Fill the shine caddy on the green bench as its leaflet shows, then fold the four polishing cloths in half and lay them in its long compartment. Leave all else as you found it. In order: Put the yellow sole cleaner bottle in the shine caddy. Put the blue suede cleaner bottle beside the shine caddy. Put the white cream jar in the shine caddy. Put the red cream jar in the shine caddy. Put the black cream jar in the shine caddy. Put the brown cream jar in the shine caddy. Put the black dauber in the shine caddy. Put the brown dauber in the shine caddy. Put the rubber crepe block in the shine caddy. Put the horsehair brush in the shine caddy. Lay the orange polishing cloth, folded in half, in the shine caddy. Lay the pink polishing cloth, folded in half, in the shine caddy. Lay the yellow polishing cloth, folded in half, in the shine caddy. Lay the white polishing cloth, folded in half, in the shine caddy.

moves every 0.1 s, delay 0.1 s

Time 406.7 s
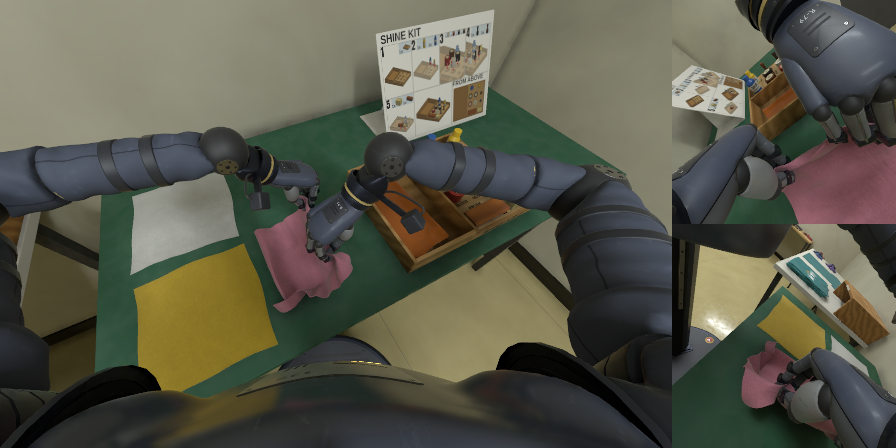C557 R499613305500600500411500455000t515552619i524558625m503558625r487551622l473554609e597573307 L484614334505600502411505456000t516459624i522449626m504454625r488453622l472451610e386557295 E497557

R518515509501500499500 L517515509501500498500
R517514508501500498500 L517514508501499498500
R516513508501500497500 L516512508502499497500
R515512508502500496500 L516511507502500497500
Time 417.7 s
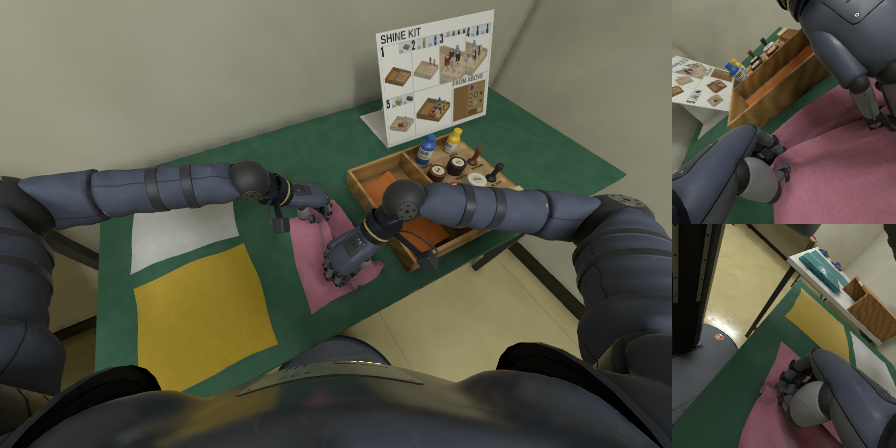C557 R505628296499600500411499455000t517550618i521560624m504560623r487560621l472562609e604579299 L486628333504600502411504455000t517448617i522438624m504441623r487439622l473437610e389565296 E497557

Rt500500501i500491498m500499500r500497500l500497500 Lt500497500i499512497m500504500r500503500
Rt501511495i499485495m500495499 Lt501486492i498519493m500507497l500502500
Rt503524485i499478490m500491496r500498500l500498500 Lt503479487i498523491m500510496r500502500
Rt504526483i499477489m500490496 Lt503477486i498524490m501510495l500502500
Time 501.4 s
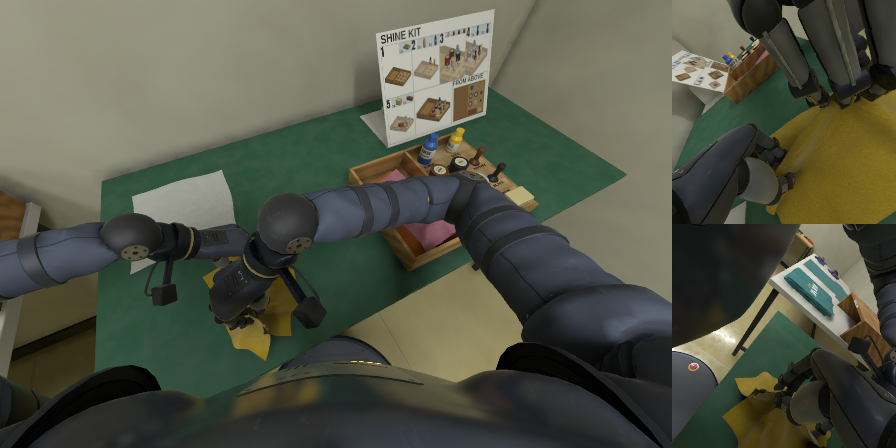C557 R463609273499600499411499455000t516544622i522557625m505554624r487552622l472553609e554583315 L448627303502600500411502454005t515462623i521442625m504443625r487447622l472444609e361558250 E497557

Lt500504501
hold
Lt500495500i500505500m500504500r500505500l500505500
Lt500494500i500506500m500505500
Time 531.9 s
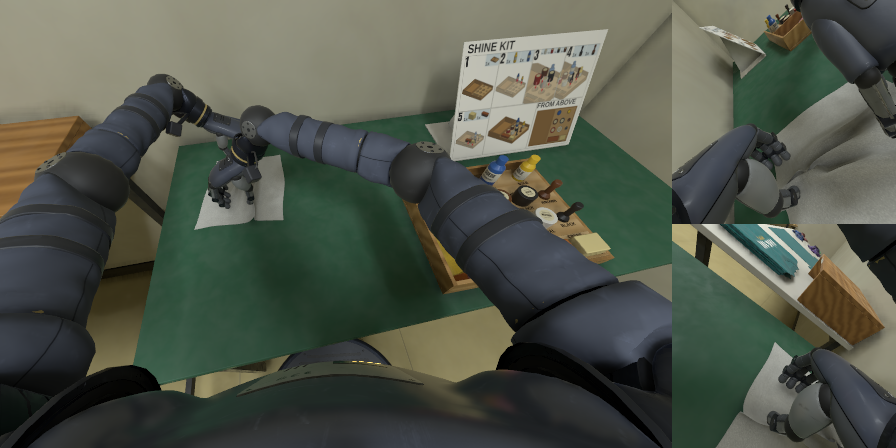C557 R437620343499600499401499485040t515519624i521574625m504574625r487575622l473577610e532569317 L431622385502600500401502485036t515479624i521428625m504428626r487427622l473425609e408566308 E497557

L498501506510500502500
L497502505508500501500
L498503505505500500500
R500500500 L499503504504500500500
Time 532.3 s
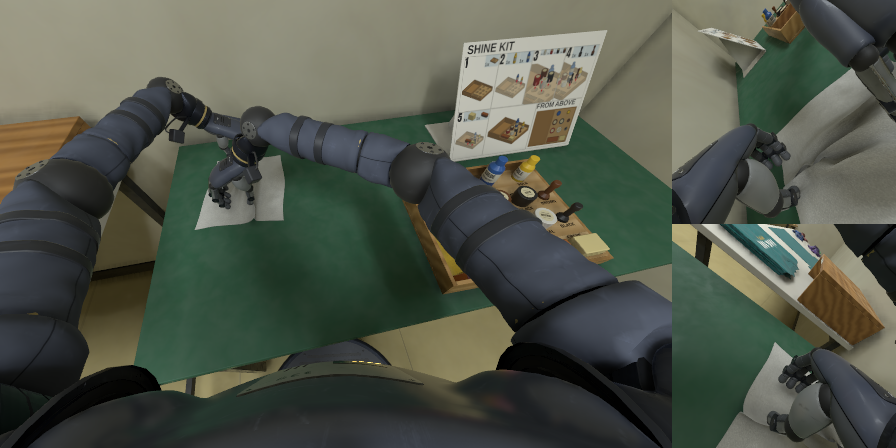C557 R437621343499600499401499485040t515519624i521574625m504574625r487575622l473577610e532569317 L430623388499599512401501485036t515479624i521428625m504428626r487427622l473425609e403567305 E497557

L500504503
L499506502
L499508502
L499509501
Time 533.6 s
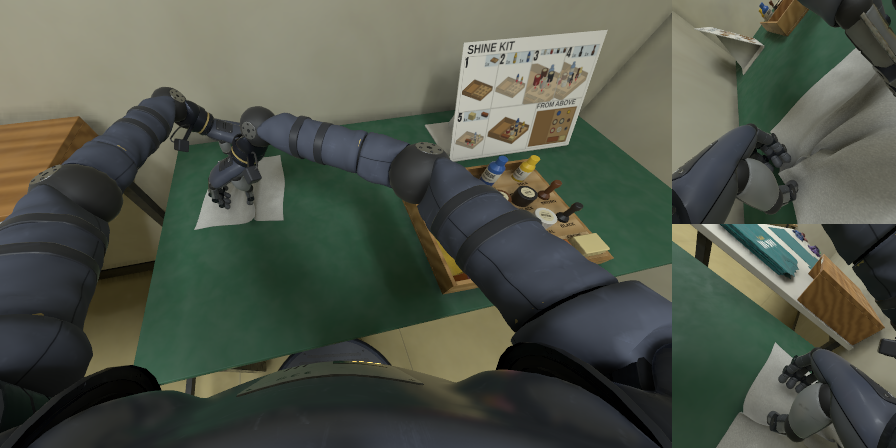C557 R437621343499600499401499485040t515519624i521574625m504574625r487575622l473577610e532569316 L430628390499599516401502485020t516468622i521434624m504432625r487433622l472431609e405569305 E497557

Lt499512504i500496502m500500501r500499500l500499500
Lt498512504i501494502r500503500l500503500
Lt500502501i500500501m500500501r500504500l500504500
Lt501485496i500508498m500504499
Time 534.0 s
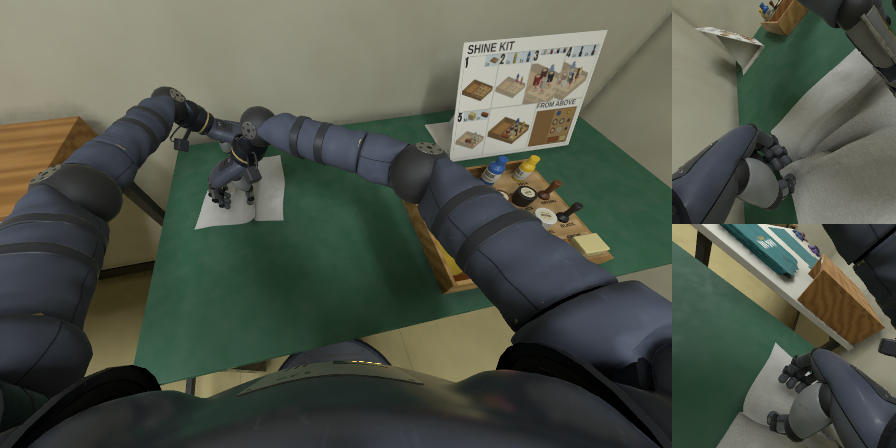C557 R437621343499600499401499485040t515519624i521574625m504574625r487575622l473577610e532569316 L430628390499599516401502485018t515468623i521435625m504434625r487436622l472434609e405569305 E497557

Lt502483495i500509498m500505499
Lt501488496i500507498m500504499r500502500l500502500
Lt500496499i500504499m500503500r500502500l500503500
Lt500494498i499506499m500503500r500502500
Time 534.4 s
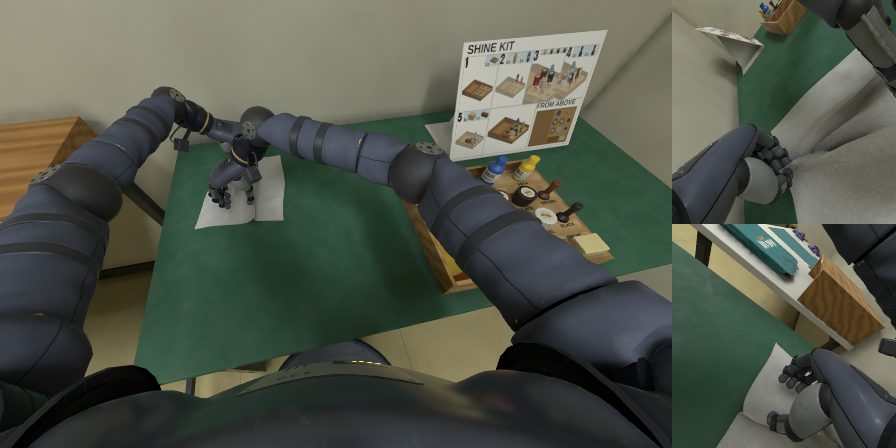C557 R437621343499600499401499485040t515519624i521574625m504574625r487575622l473577610e532569316 L430628390499599516401502485000t516455620i521441624m504439624r487440622l472438609e405569305 E497557

Lt501492497i499507498m500503499r500502500l500502500
Lm500503499r500502500l500502500
Lt501493498r500502500l500502500
Lt500495499i500505499
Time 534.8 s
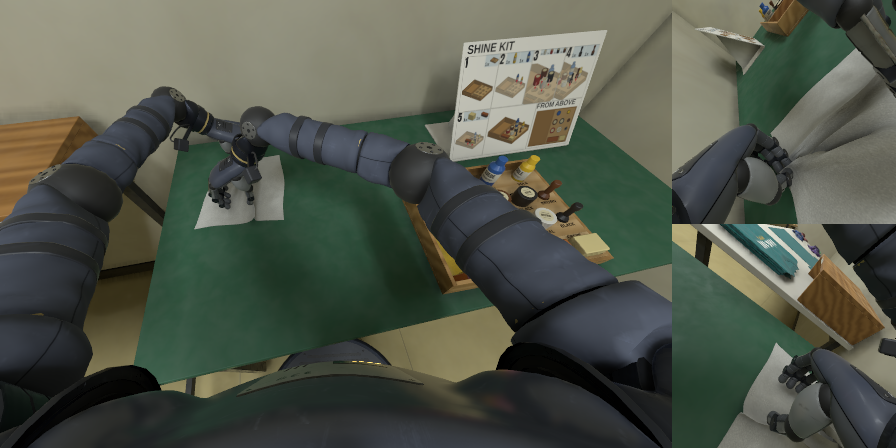C557 R437621343499600499401499485040t515519624i521574625m504574625r487575622l473577610e532569316 L430628390499599516401502485000t516455621i520441624m504442624r487443622l472441609e405569305 E497557

Lt500497499m500501500r500501500
Lt500500501i500504499r500502500l500501500
Lt500502501i500503499m500500501l500502500
Lt500497499i500505498m500501500
Lt501489495i500509497m501504499r500501500
Lt501487495i500509497
hold
Li499509497m500503499
Lt501487495i499510497r500501500l500501500
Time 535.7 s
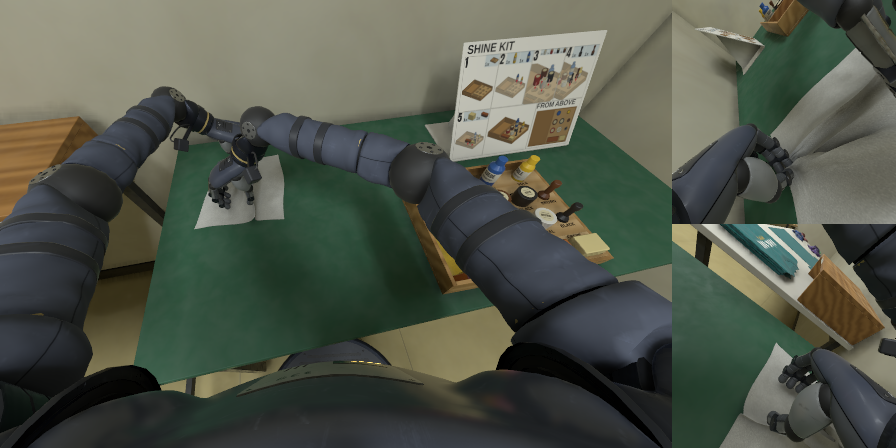C557 R437621343499600499401499485040t515519624i521574625m504574625r487575622l473577610e532569316 L430628390499599516401502485000t516456622i521442625m504444624r487446622l472444609e405569305 E497557

Lm500504499
Li500511496r500501500
L500497500t502486494r500501500l501501500
R499499500 L499492500m500504499r500501500
R499498501 L499488499i499511496l500501500
R498497501 L499486499r500501500
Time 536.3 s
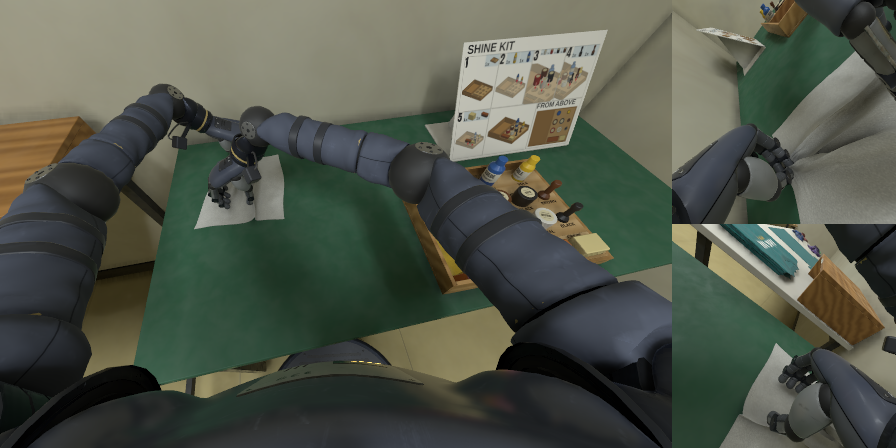C557 R437620343499600499401499485040t515519624i521574625m504574625r487575622l473577610e532569316 L429625390499599516401502485000t516455622i522442625m504445625r487447622l473445609e403568305 E497557

R499497501 L499485499m500504498l500501500
R499497500 L500485499
R499497500 L499485499i498512496
R499497501 L499485499
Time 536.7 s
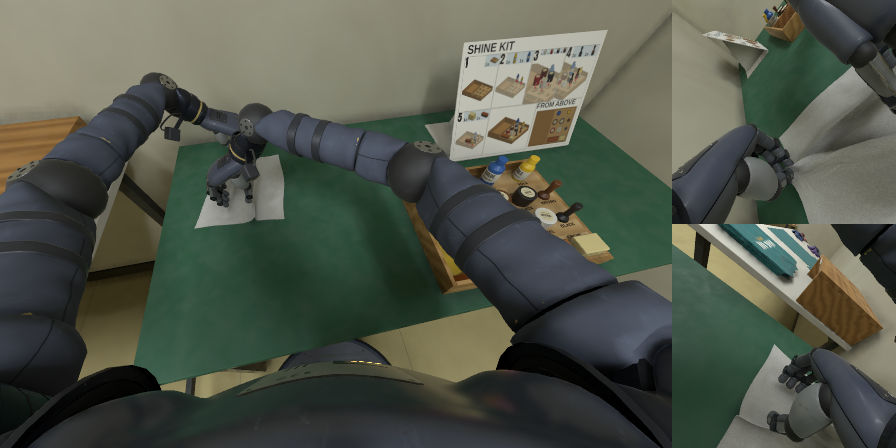C557 R436619343499600499401499485040t515519624i521574625m504574625r487575622l473577610e531568316 L429619390499599516401502485000t516455622i521442625m504445624r487448622l472446609e401565304 E497557

R499497501 L499485499i499512496
R499497501 L499484498501500500500t502485494r500501500
R499497501 L499484498502500501500
R499497501 L498484498502500501500l500501500e490491494
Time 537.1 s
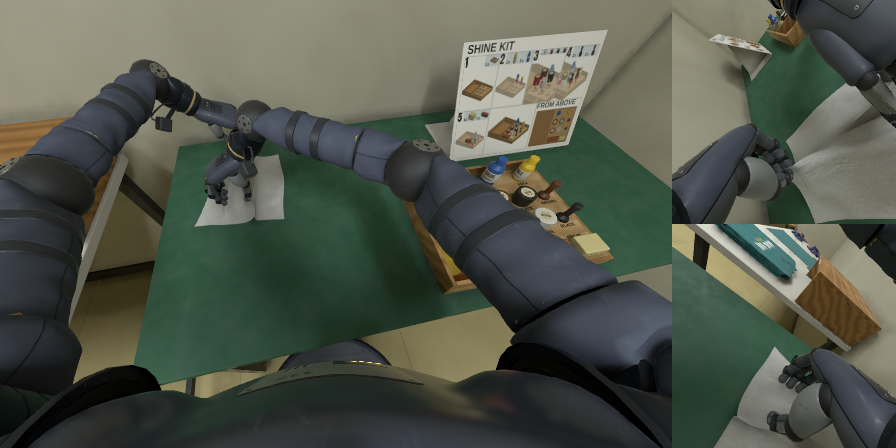C557 R436618344499600499401499485040t515519624i521574625m504574625r487575622l473577610e530568316 L428612389499598517401501485000t515455622i521443626m504445624r487449622l472446609e398563303 E497557

R499497501 L499484498502500500500m500504498e491491495
R500497501e500495501 L498483497502500500500t502485493i499513495
R500497501e501494501 L499487498502500500500
Re500496501 L499493499
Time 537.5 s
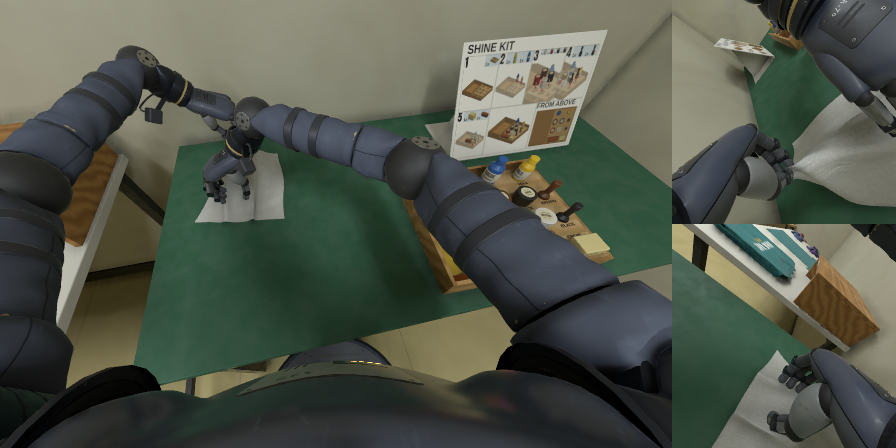C557 R435617345499600499401499485040t515519624i521574625m504574625r487575622l473577610e530566317 L427605388498598520401501485000t516455622i522443626m504445624r487449622l472447609e394560301 E497557

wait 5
L501500500
hold
hold
hold
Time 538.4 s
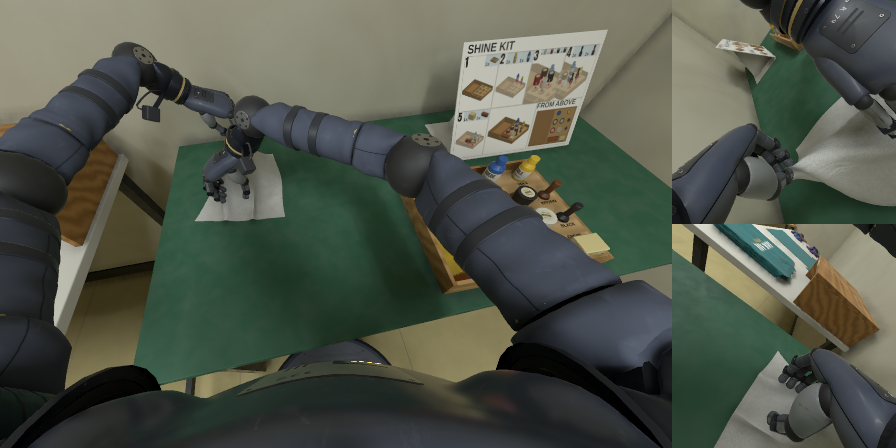C557 R435617345499600499401499485040t515519624i521574625m504574625r487575622l473577610e530566317 L428605388499598521401502485000t516455622i522443626m504445624r487449622l472447609e394560301 E497557

R500499500 L500495498502500501500
R500497500 L500489495503500501500
R500496500 L500486494503500500500
R500496500 L500487494503500500500
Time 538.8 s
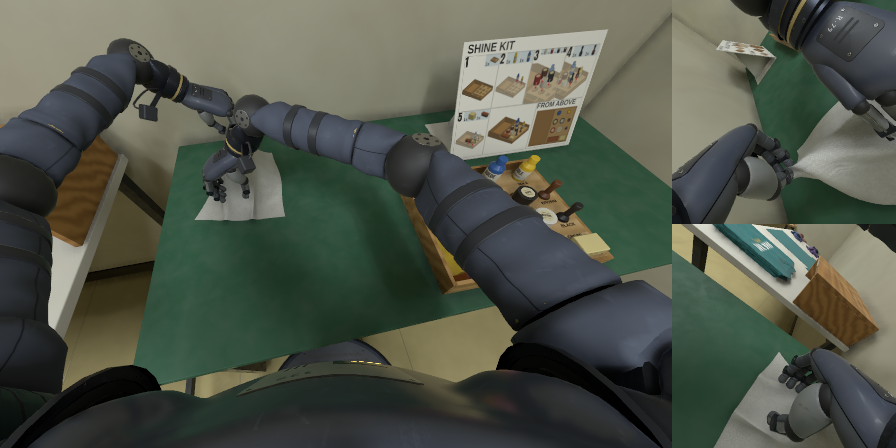C557 R435616345499600499401499485040t515519624i521574625m504574625r487575622l473577610e530565317 L428602387498597523401501485000t516455622i522443626m504445624r487449622l472447609e392559299 E497557

R500497501 L500488495504500501500
R500497501 L500488495504500501500
R500497500 L500488494503500500500
R500497500 L500488495503500500500
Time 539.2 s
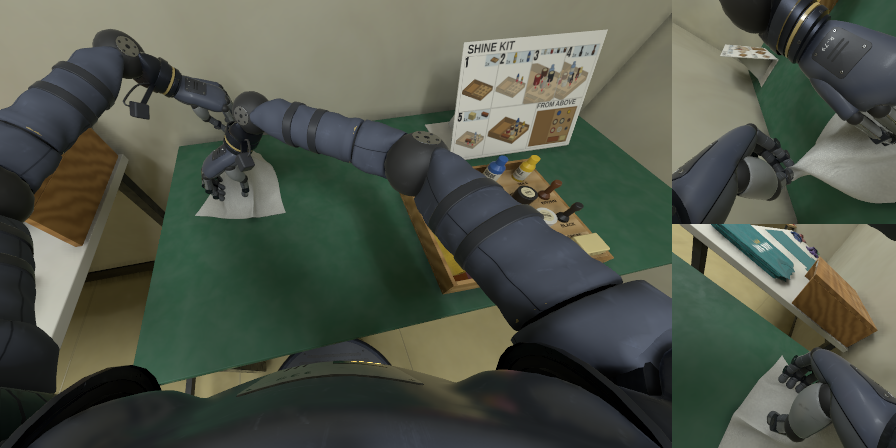C557 R435615345499600499401499485040t515519624i521574625m504574625r487575622l473577610e529565317 L428596385497596529401501485000t516455622i522443626m504445624r487449622l472447609e387557295 E497557

L500492497
hold
R500500500
hold
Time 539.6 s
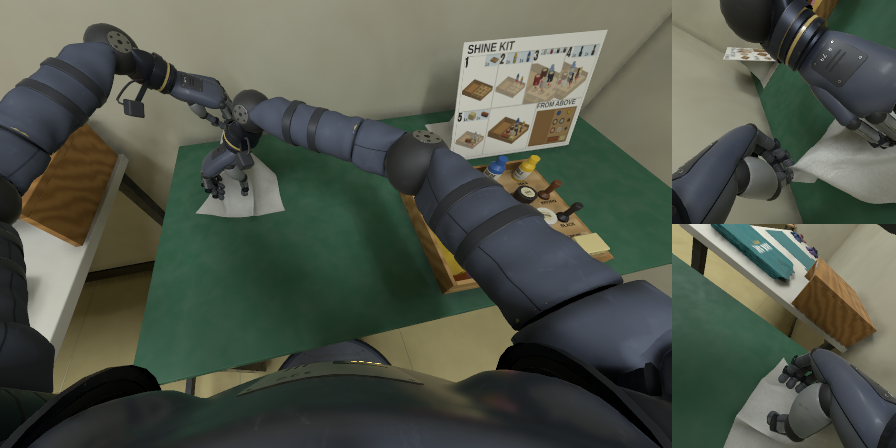C557 R435614345499600499401499485040t515519624i521574625m504574625r487575622l473577610e529564317 L428594384497595531401501485000t516455622i522443626m504445624r487449622l472447609e385557294 E497557

hold
hold
hold
hold
R499504504505504501500t500499500i500501500m500501500r500501500
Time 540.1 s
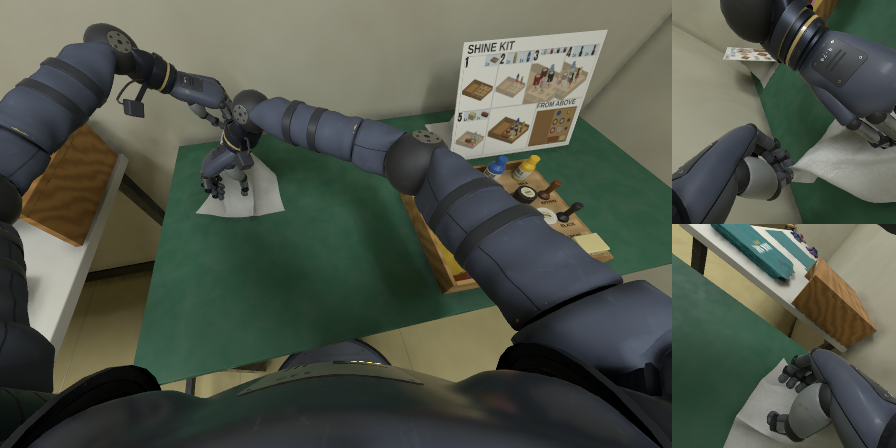C557 R435614345499600499401499485040t515519624i521574625m504574625r487575622l473577610e529564317 L428594384497595531401502485000t516455622i522443626m504445624r487449622l472447609e385557294 E497557

R499507507510508501500 L501500500
R500509507510508501500
R499509505508506501500 L502501500
R499510503504503501500 L501502500
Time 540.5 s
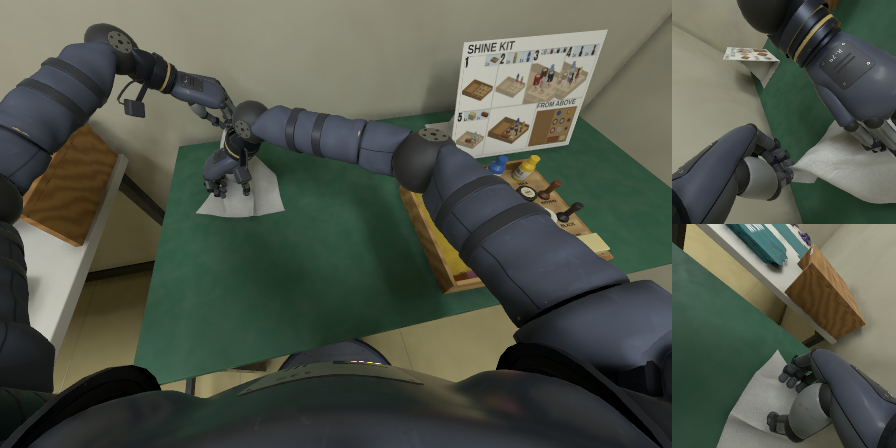C557 R435617348499599511400499494041t515519624i521575625m504575625r487575622l473577610e532564318 L428594384497595531401501485000t516455622i522443626m504445624r487449622l472447609e385557294 E497557

R499510501 L500503500
R500511500 L500503500
R500511500 L501504500499500500500
R500511501 L501506500
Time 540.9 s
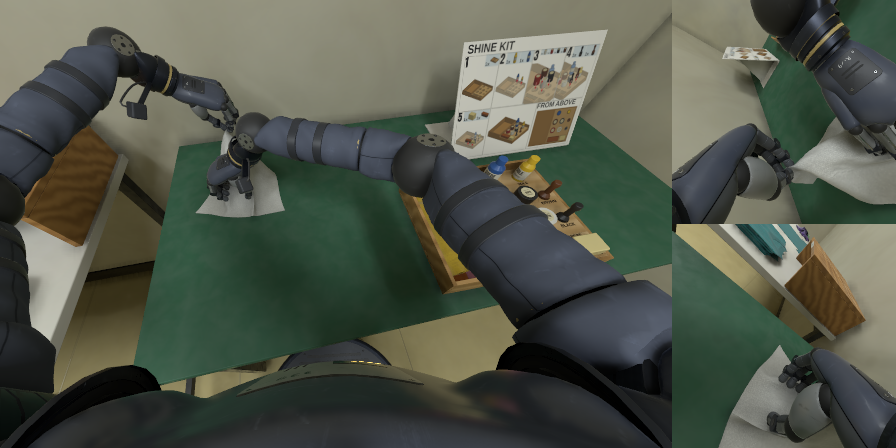C557 R434622349498599514400499496041t515519624i521575625m504575625r487575622l473577610e533567317 L428596384497595530401501485000t516455622i522443626m504445624r487449622l472447609e386558294 E497557

R500511500 L501507500498500500500
R500512500 L500508500
R500512500 L500508500498500500500
L500505500
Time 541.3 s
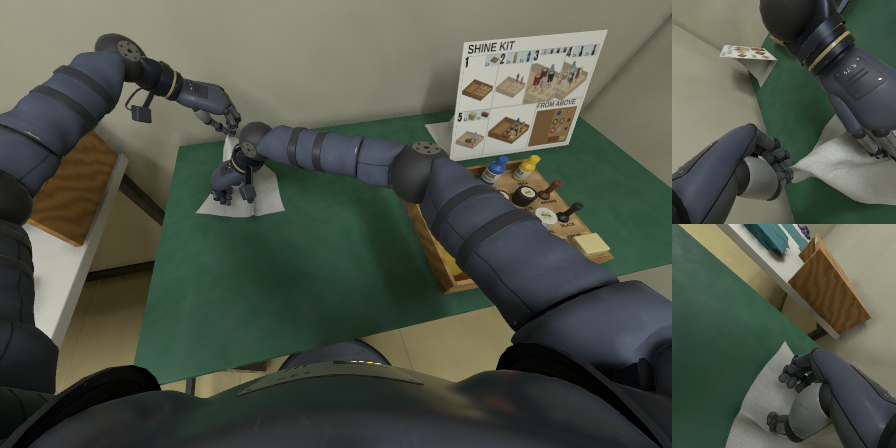C557 R434627349498599513400499496041t515519624i521575625m504575625r487575622l473577610e532570316 L428599384497596528401501485000t516455622i522443626m504445624r487449622l472447609e387559295 E497557

R501502500
hold
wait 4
R501500501t501499500
hold
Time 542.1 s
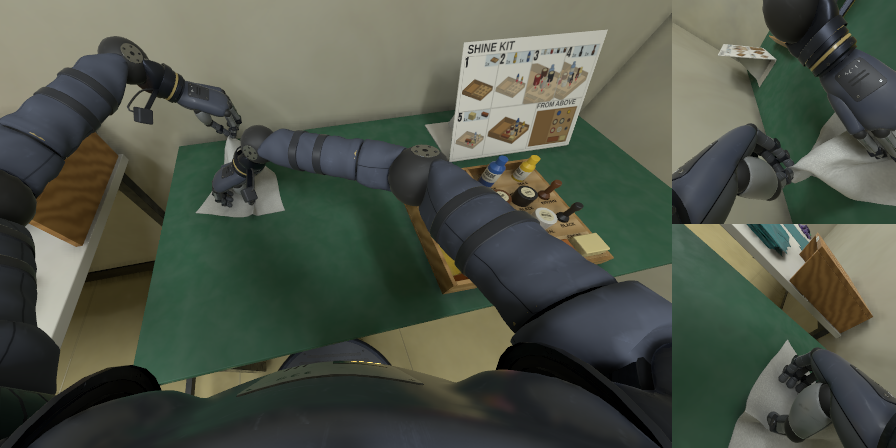C557 R434628349498599514400499496041t515519624i521575625m504575625r487575622l473577610e532570316 L428600384497596527401501485000t516455622i522443626m504445624r487449622l472447609e387559295 E497557

hold
hold
R501492499498499500500 L500502500499500499500
R502484499495499500500t500497500i500501500m500501500r500501500l500502500 L500505501498500499500
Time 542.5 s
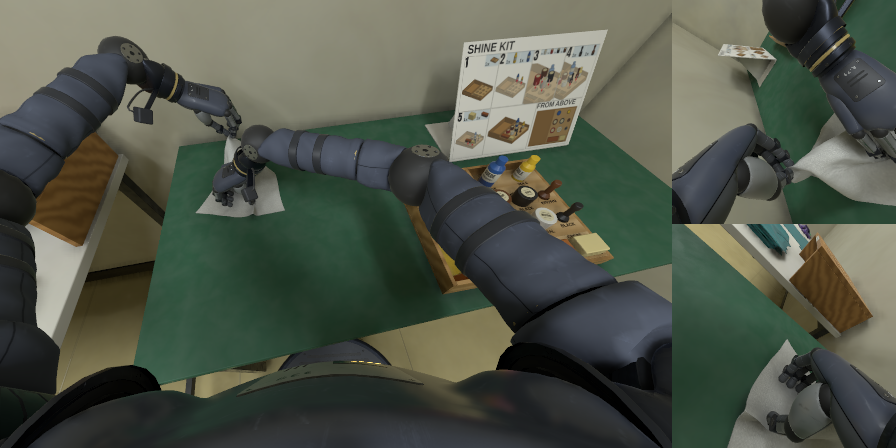C557 R435627349498599512400499495042t516518624i521575625m504575625r487575622l473577610e532570316 L428600384497596527401501485000t516455622i522443626m504445624r487449622l472447609e387559295 E497557

R502483500495499500500t500498500e500491502 L500506502498500500500
R501489499496499500500t499496500i500505500m500505500r500505500l500505500e498492501 L501507502498500500500e503498505
Rt500491500i500509500m500510500r500510500l500508500 L500508502497500500500
Rt500496500i500504500m500504500r500504500l500504500 L500508503
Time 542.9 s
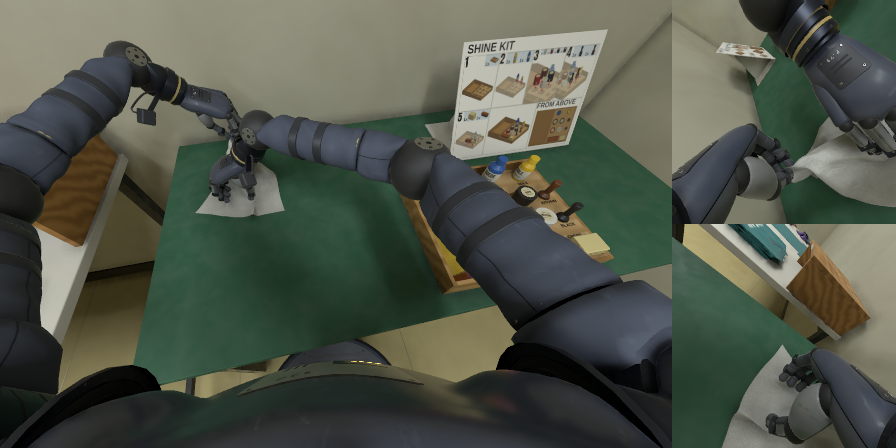C557 R435622348498600507400498494048t515515624i521578625m504578625r487579622l473581610e532567317 L428603385498597524401501485000t516455622i522443626m504445624r487449622l472447609e389559296 E497557

R500502500t500491500i500509500m500509500r500509500l501506500 L500509503498500500500
R500503500t500497500i500503500m500503500r500503500l500503500 L500508502498500499500
R500504500t500489500i500511500m500511500r500511500l500507498 L500505501
R500505500t500490500i500510500m500510500r500510500l499509497 L500503501
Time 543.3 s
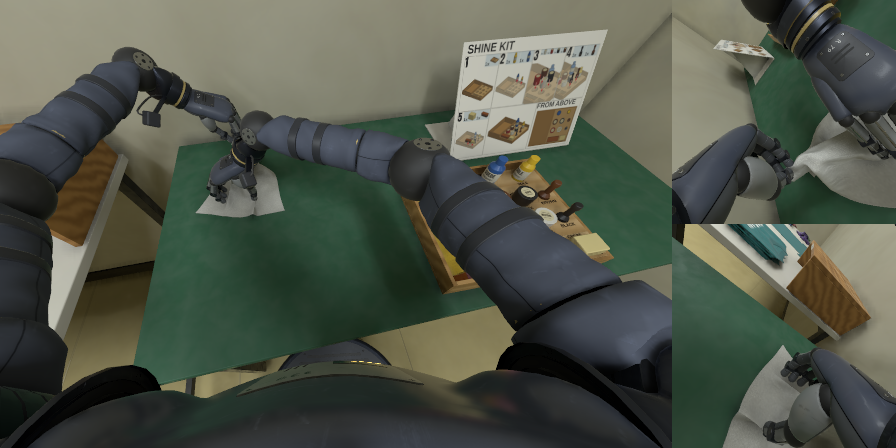C557 R435623348498600507400498494067t515506625i521588625m504588625r487589622l473590609e532568317 L428606386499598521401502485000t516455622i522443626m504445624r487449622l472447609e391560298 E497557

R500507500 L500502501
R501508500 L500502501
R501510500l500503499 L500502501
R500510500
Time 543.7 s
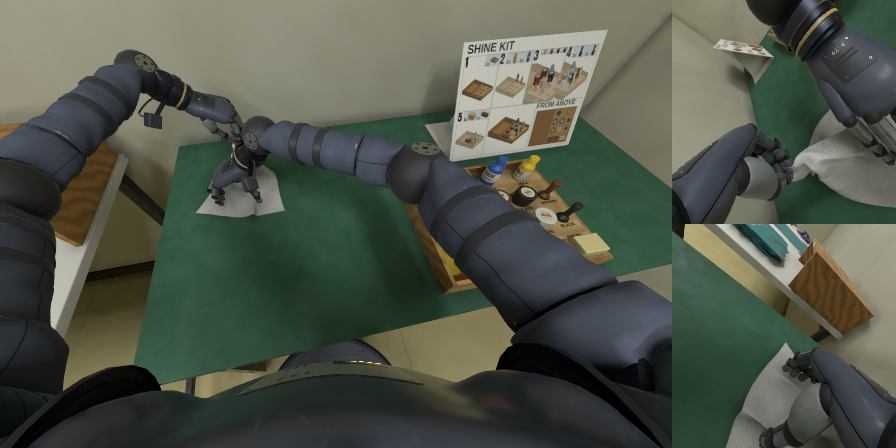C557 R435626349498600507400498494084t515498624i521596625m504596625r487597622l472596607e531569316 L428607386499598521401502485000t516455622i522443626m504445624r487449622l472447609e392561299 E497557

R500507499
hold
hold
hold
hold
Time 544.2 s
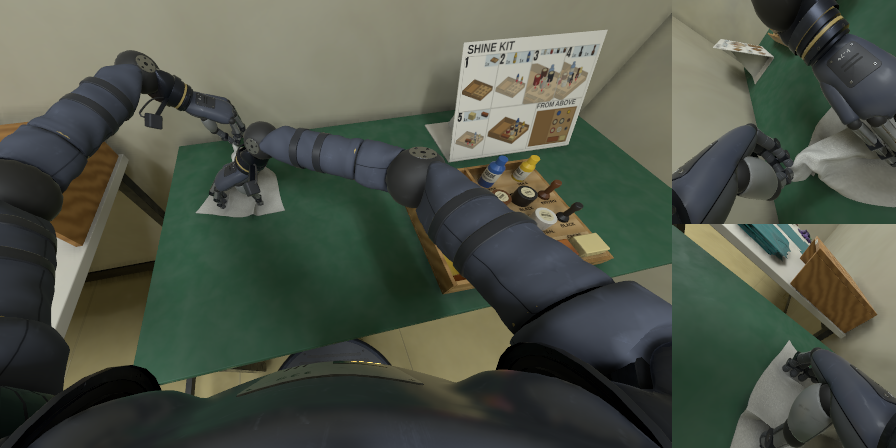C557 R435628348498600507400499494084t514498624i521596625m504596625r487597622l472597606e531571316 L428607387499598521401502485000t516455622i522443626m504445624r487449622l472447609e392561299 E497557

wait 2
R501501500t501504500i500497500m500499500r500493499l500495502 L501499500
R503501500t501513501i500492501m500496500 L502498500
R504500500t501522501i500488501m500493500l500495502 L502497500
R504500500t501524500i500488501m500492500r500497500l500497501 L502497500501500501500
R503501500t501521499i500491500m500493500r500497500l500496501 L501497501
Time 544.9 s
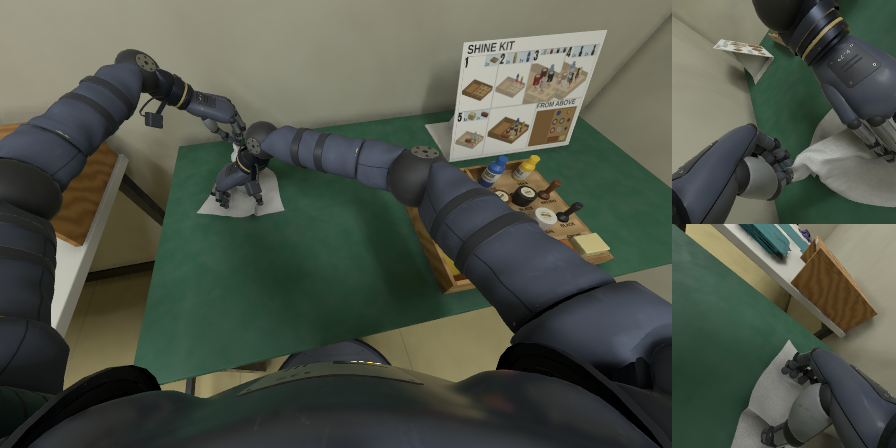C557 R436628349499600507400499494066t514508625i521587626m504591625r487590621l472592608e532571316 L428607387498598521401502485000t516455622i522443626m504445624r487449622l472447609e392561299 E497557

R502502500t502517497i500492499m500493499r500494500l500494501 L500497501
R502502500t502514497i500490498m500490499r500489500l500490501 L501497500
R502501500t501509498m500491500r500489500 L502497500501500500500
R503501500t500501500i500498500m500495501r500494500l500496500
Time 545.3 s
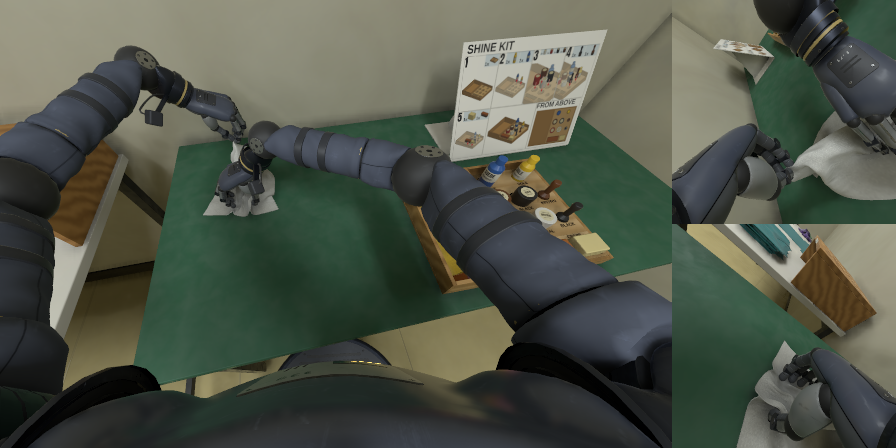C557 R438628349498600507400499494040t515524623i521577625m504583624r487583621l472585609e533571316 L429605387498598522401501485000t516455622i522443626m504445624r487449622l472447609e392560299 E497557

R504500500t499492502i500503501r500499500 L501497500501500500500
R504500500t499487502i500505501m500501501r500502500l500501500 L501497500
R504501500t499490501i500502500m500498500r500499500l500498500 L502497501
R504501501t500491501r500499500 L502497501501500500500
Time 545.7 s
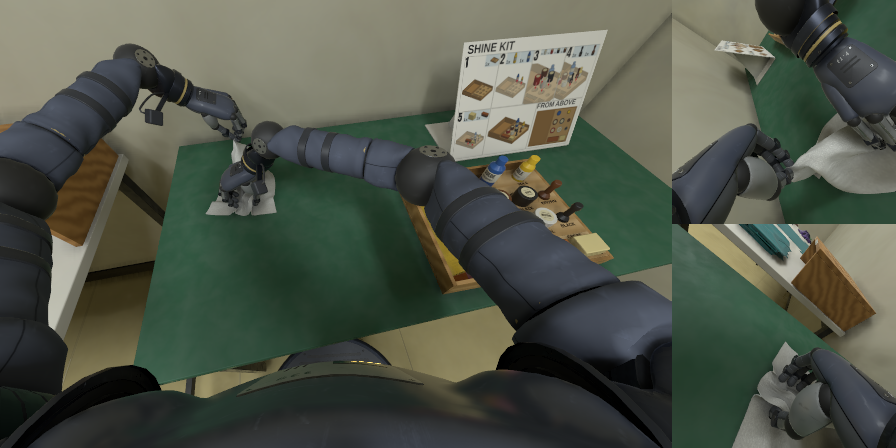C557 R439628349498600507400498494041t515522624i521577625m504579626r487578621l472581610e536571317 L430604387498597523401501485000t516455622i522443626m504445624r487449622l472447609e392560299 E497557

R504501501t500493501i500499500 L502497501
Rt500492501 L501498500
hold
Rt500493500
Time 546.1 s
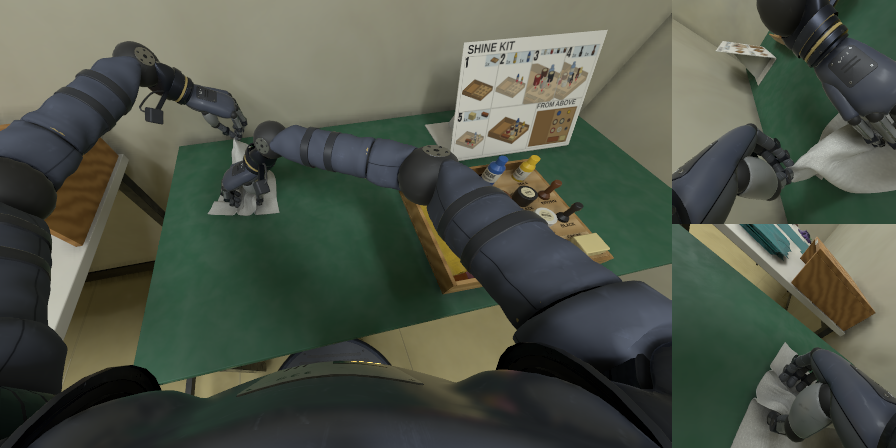C557 R440628349498600507400498494043t515519624i521577625m504577625r487577621l472579610e536571317 L430603387498597524401501485000t516455622i522443626m504445624r487449622l472447609e391560299 E497557

hold
hold
Rt501496500
Rt501501500i500497500m500497500r500497500l500498500
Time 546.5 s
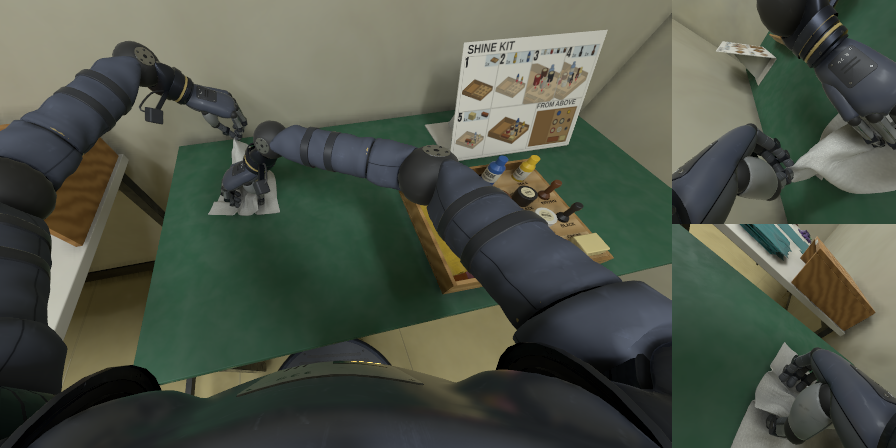C557 R440628349498600507400498494046t515515624i521576625m504577625r487577621l472579610e536571317 L430603387498597524401501485000t516455622i522443626m504445624r487449622l472447609e391560299 E497557

R502501500t501507499i500496499m500498499r500494500l500494500
R503501500t501516498i500492499m500496499
R503501500t502523495i500490498m500494498r500496500l500496500
R502501500t502520496i500491499m500494499r500497500l500497500
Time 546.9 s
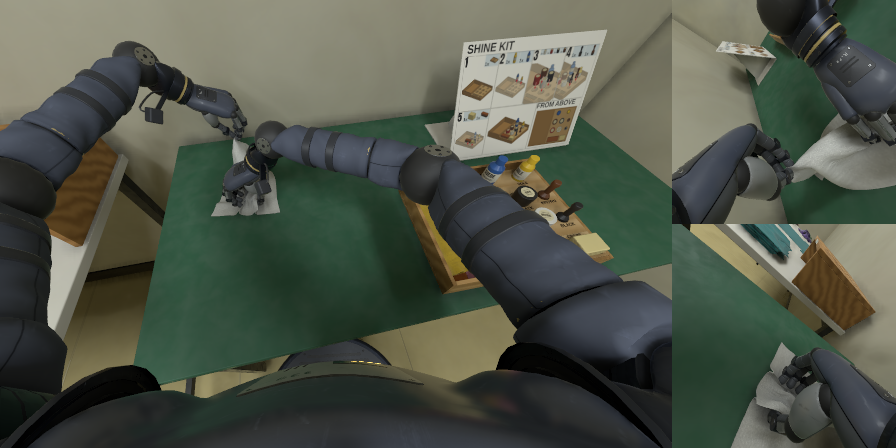C557 R441628349498600507400499494026t516529622i521568624m504572624r487571621l472573610e537571317 L430603387498597524401501485000t516455622i522443626m504445624r487449622l472447609e391560299 E497557

R502500500t501513497i500492499m500494500r500495500l500496500
R503499500t500507499i500493499m500494500r500494500l500495500
R503499500t500505499i500494499m500494500r500494500l500494500
R502499500t500505499i500494499m500494499r500495500l500494500
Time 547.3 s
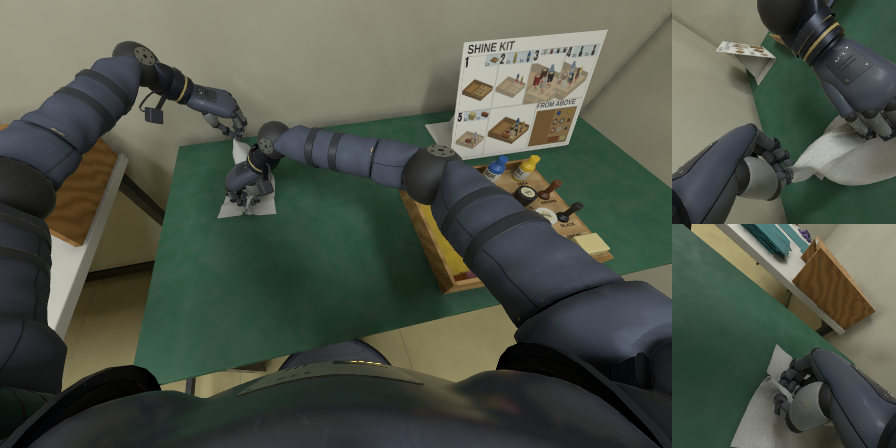C557 R442628349498600507400498494006t517542620i521560623m504565624r487566621l472568610e538571317 L430603387498597524401501485000t516455622i522443626m504445624r487449622l472447609e391560299 E497557

R502499500t500505498i500495499m500495499r500495500l500495500
R502500500t500505499i500495499r500496500l500496500
R502500500t500502500i500496499m500498500r500497500l500497500
Rt500499501i500498500m500499501r500498500l500497500
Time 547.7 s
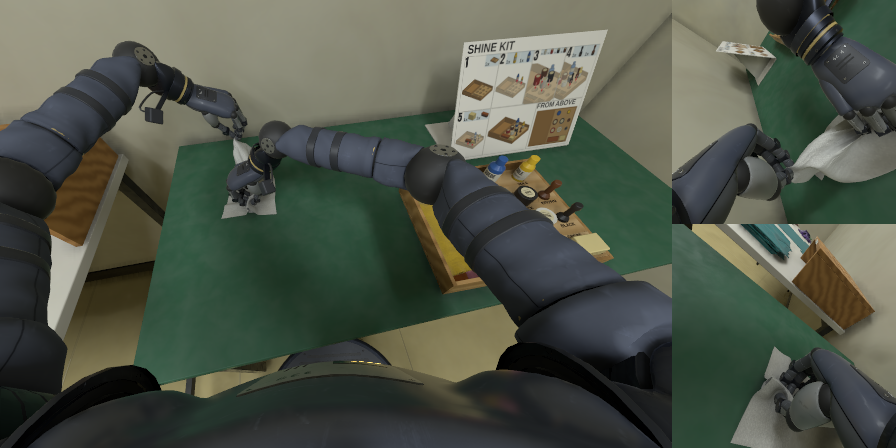C557 R443628349498600507400498494002t516543620i521559624m504561624r487560621l472562610e539571318 L430603387498597524401501485000t516455622i522443626m504445624r487449622l472447609e391560299 E497557

Rt499497502i500499501r500497500
Rt499495502i500500501l500498500
Rt499495502r500498500l500498500
Rm500499500r500498500l500498500
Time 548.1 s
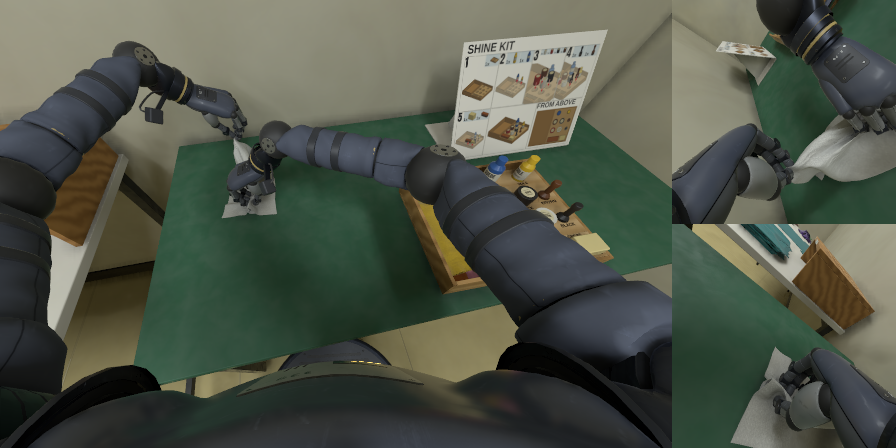C557 R443628349498600507400498494006t516538623i521558625m504561624r487557621l472559610e539571318 L430603387498597524401501485000t516455622i522443626m504445624r487449622l472447609e391560299 E497557

Rt500497501
hold
Rt500498501m500500501r500499500l500499500
Ri500501501
Rt500501500i500500501m500499500
R500499500t501508498i500496499m500497499r500499500l500499500
Rt501516494i500491497m500494498r500498500
R500499500t502518493i499490496m500494498l500498500
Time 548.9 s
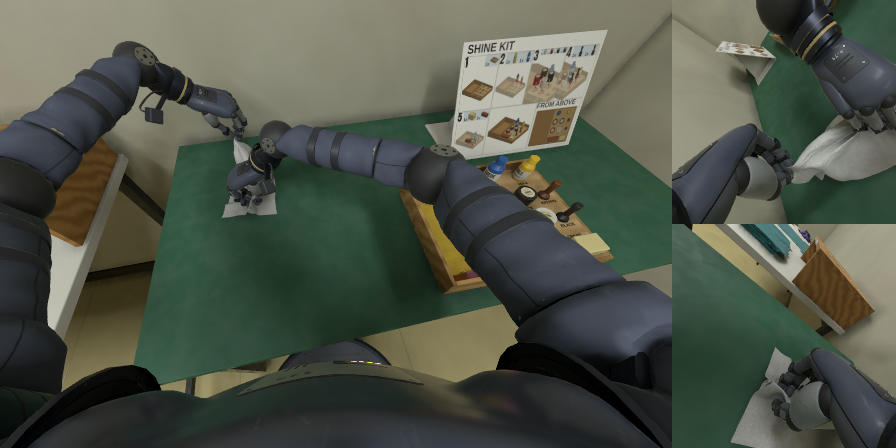C557 R443628349498600507400498494004t516539623i521556625m504558625r487555622l472556610e539571318 L430603387498597524401501485000t516455622i522443626m504445624r487449622l472447609e391560299 E497557

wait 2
Rt502515494m501494498r500499500
Ri500490497
R500496499 L500500501
R501490498500499500500t502516494r500499500l500499500 L500499502
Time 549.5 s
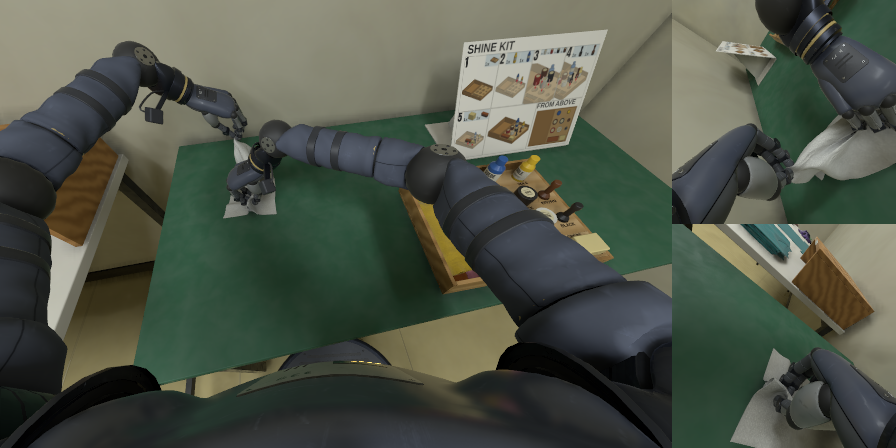C557 R443628349498600507400498494001t515541622i521556625m504557625r487553622l472555610e539571318 L430603387498597524401501485000t516455622i522443626m504445624r487449622l472447609e392560299 E497557

R502485497m500494498r500498500 L500497502
R501483496500499500500i499489496 L500496502
R501482495500499500500l501499500e504487504 L501496502
R501481494t502517493m501493497 L501496501
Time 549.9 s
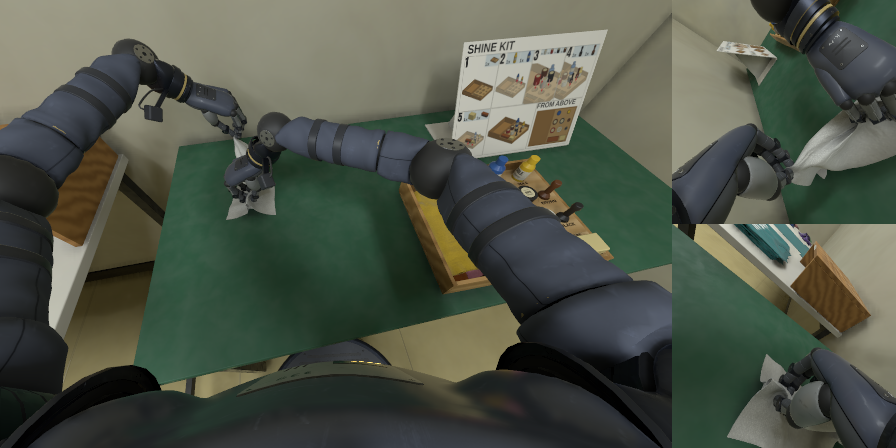C557 R443621348498600507400498493001t515541623i520556625m504557625r487552622l472554610e541567319 L430602388498597524401501485000t516455622i522443626m504445624r487449622l472447609e392559300 E497557

R502481494500499500500r500499500 L502495501
R502480494500498500500 L502494500
R503478494l500499500 L503493500
R503476494499498500500 L503491499
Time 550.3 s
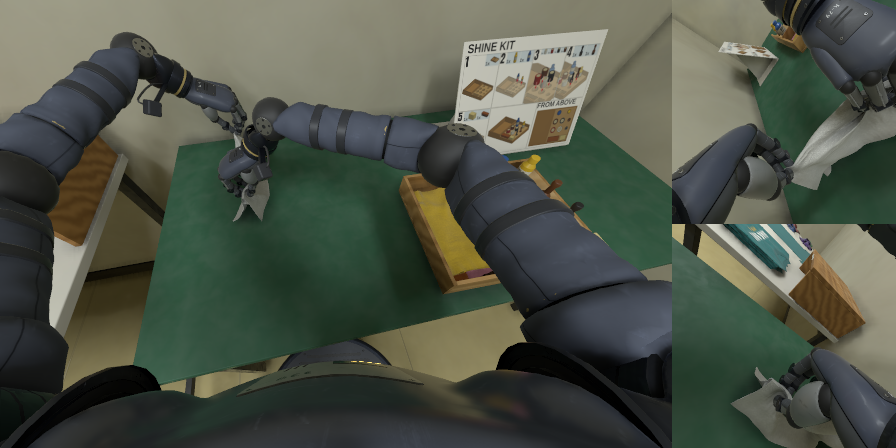C557 R444614345498600507400498491001t515541623i520556625m504557625r487551622l473553610e543563320 L431600388498597524401501485000t516455622i522443626m504445624r487449622l472447609e393558300 E497557

R504475493499497499500 L506488499499500500500
R506472493499497499500 L507486498
R508471493499498500500 L509485497499500500500
R509473493498498500500e509484502 L511484496499500500500
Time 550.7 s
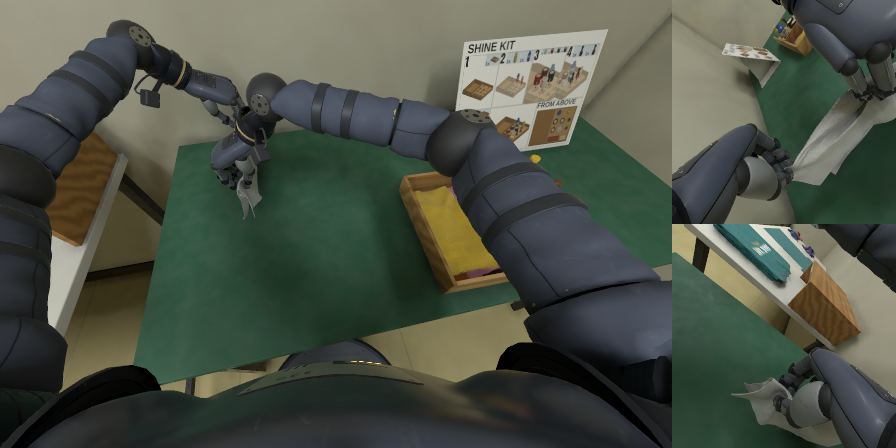C557 R446603343498600506401499488001t515541623i520556625m505557625r487551622l473552610e545558321 L433595388498597523401501485000t516455622i522443626m504445624r487449622l472447609e393556300 E497557

R510475492498497499500 L512485495498500500500
R511479491498497499500 L513488495
R512484491 L514491494498500500500
R513487491499499500500 L515492494
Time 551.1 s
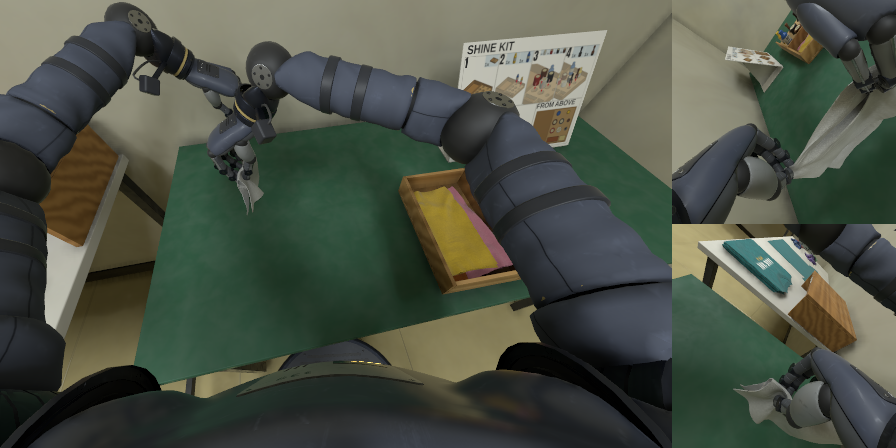C557 R450593339499600503401499484001t515541623i520556625m505556625r487551622l473552610e549553322 L438590386498598521401501485000t516455622i522443626m504445624r487449622l472447609e394554301 E497557

R516489490499498499500 L517493493499499500500e499494500
R518490489498498499500 L520494492499499500500e499494499
R520491489 L522494490499499500500
R523493489499499499500 L524495489499498500500
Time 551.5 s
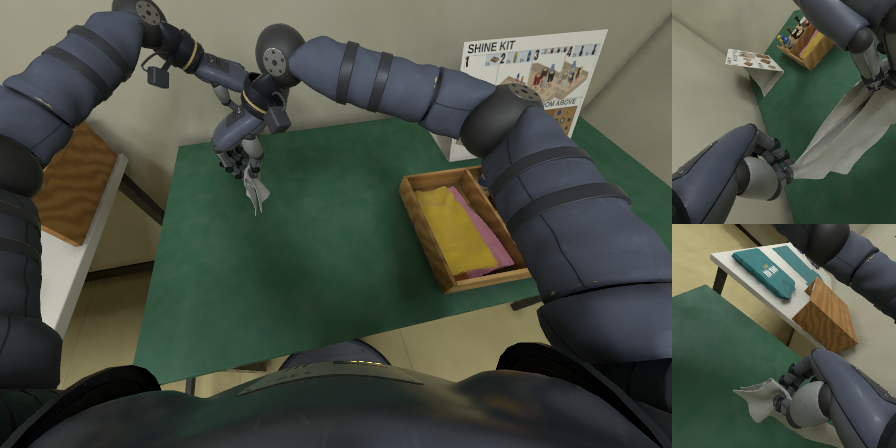C557 R457587334499600502402500482001t515541623i520556625m505556625r487551622l473552610e558550322 L446586382497598519401500484000t516455622i522443626m504445624r487449622l472447609e394551301 E497557

R525495488499499499500 L525496488499498500500
R525496487498499499500 L527497488499498500500
R519498490e520498498 L520499491499498500500
R509499496 L510500496
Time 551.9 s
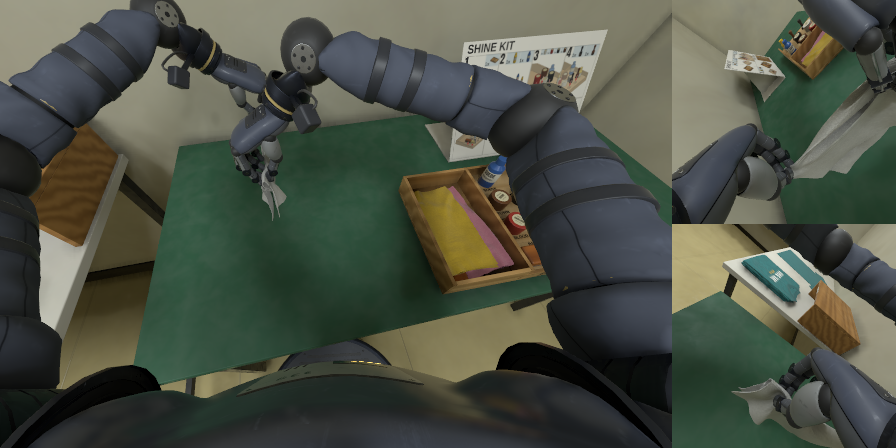C557 R468585329500600500402500481001t516541623i520556625m505556625r487551622l473552610e567550321 L457585377496598517402500481000t516455622i522443626m504445624r487449622l472447609e394551301 E497557

hold
R499500500
hold
hold
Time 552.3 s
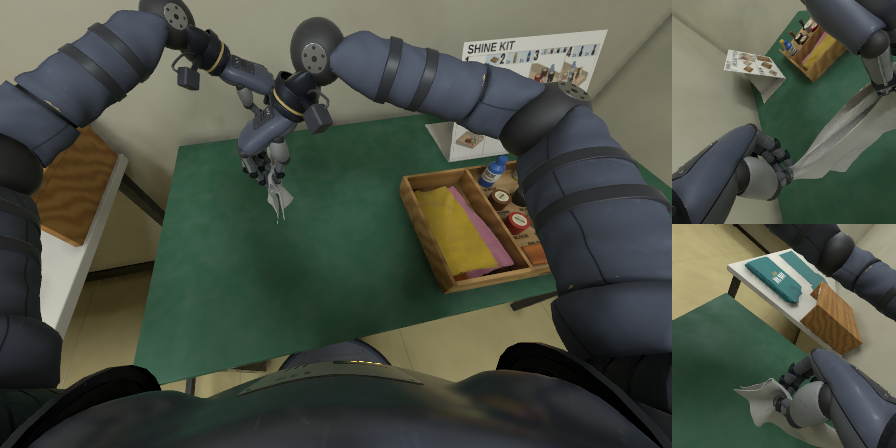C557 R469585329501600499402500480001t516541623i520556625m505556625r487551622l473552610e568550321 L458585377497598517402500480000t516455622i522443626m504445624r487449622l472447609e394551301 E497557

hold
hold
R500500499
hold
